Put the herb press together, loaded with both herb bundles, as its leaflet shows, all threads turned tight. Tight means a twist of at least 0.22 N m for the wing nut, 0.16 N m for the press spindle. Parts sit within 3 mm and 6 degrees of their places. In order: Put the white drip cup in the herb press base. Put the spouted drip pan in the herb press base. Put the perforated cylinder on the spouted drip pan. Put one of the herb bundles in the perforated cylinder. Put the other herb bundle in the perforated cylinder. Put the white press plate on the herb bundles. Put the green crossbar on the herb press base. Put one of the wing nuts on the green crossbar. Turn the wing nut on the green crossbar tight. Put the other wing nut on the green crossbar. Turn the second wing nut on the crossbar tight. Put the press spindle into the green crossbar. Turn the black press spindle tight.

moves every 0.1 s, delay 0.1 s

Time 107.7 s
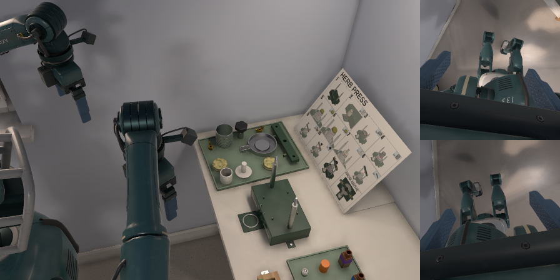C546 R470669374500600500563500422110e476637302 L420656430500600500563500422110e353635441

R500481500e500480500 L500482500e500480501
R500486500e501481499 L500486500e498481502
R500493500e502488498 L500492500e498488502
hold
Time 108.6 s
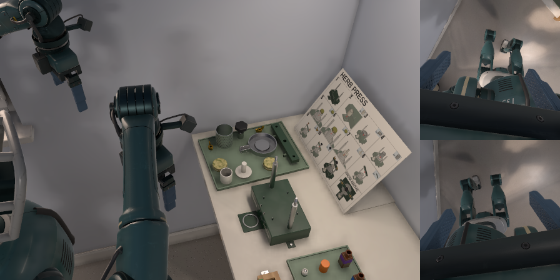C546 R470662374500600500563500422110e476628301 L419649430500600500563500422110e352625442

B516496482
B527493469
B537490458
B545487448
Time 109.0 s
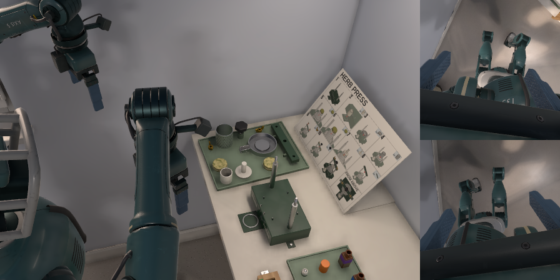C546 R479662371500600500557499418110e480628299 L433649431500600500558500418110e363625446

B552484439
B558483433
B561482429
B562481427
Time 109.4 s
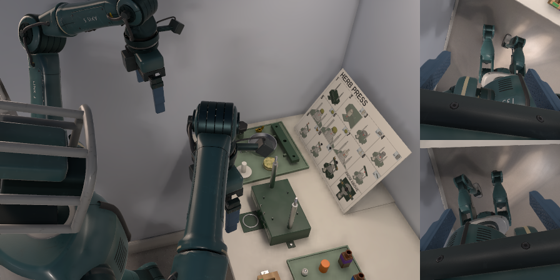C546 R505662362500600500541500409110e491628291 L471649429500600500541500409110e403625456

B561481428
B559482431
B554483436
B548486444
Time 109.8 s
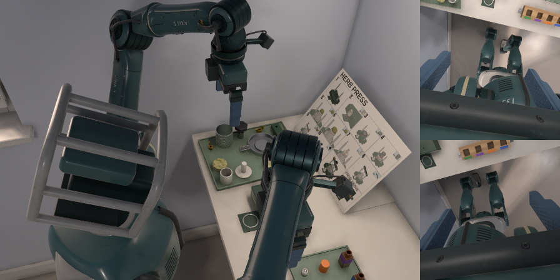C546 R535662343500600500518500402110e505628276 L518649416499600500518500402110e464625458

B540489453
B531492464
B520494476
B510497489
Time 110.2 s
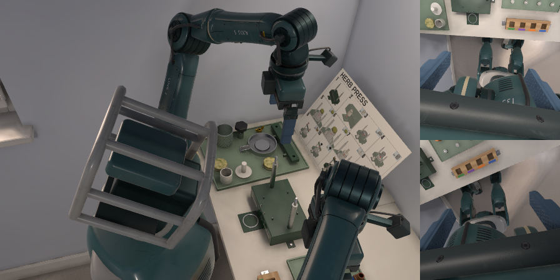C546 R547662332500600500507500400110e509628269 L538649406499600500507500400110e487625455

hold
hold
hold
hold
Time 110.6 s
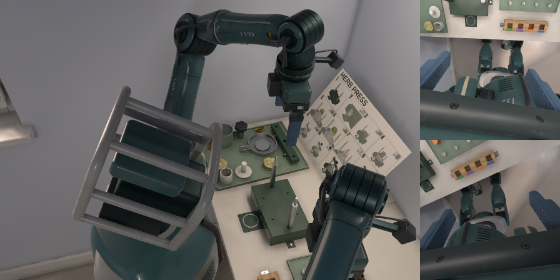C546 R547662331500600500506500400110e510628268 L539649406500600500506500400110e491625454

hold
hold
hold
L498510506500494500460e500506510
L495520512500488500460e500513521
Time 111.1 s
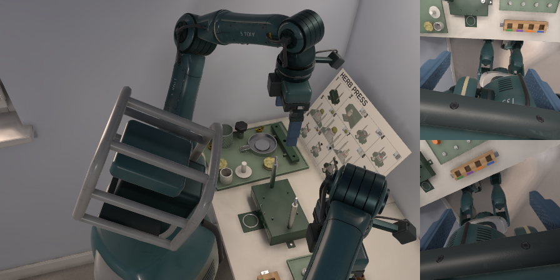C546 R547662330500600500506500400110e510628268 L539649406500600500507500400109e491626456

L494526517500485500460e501519526
L493528518500483500465e502523528
L493528518500482500500e500523527
L493528518500483500500
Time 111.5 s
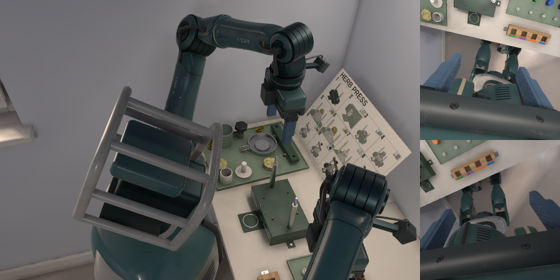C546 R547662330500600500506500400110e510628268 L536661413500600500531500405073e492636468

L493529518500483500500e495523523
L493529518500482500500e495524522
L494529518500482500500e494524521
L493529518500483500500e495527521
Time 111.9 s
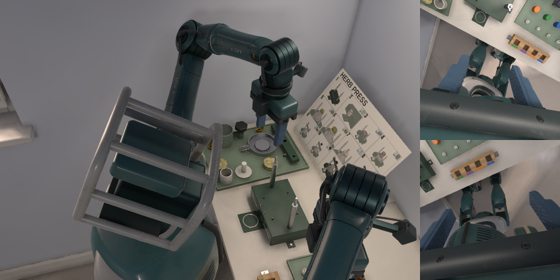C546 R547662330500600500506500400110e510628268 L533672420500600500552500415060e490643475

L493529518500483500500
L493529518500482500500
L493529518500482500500e493531517
L493529518500483500500
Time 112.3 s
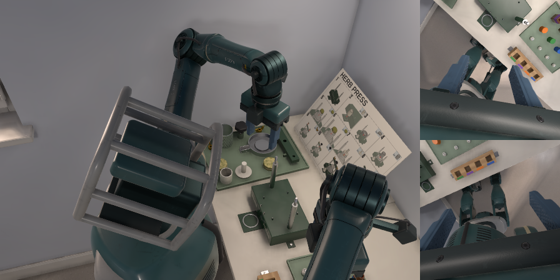C546 R547662330500600500506500400110e510628268 L530686428500600500573500432060e486655484

L493529518500483500500
L493529518500482500500
L493529518500482500500
L493529518500483500500
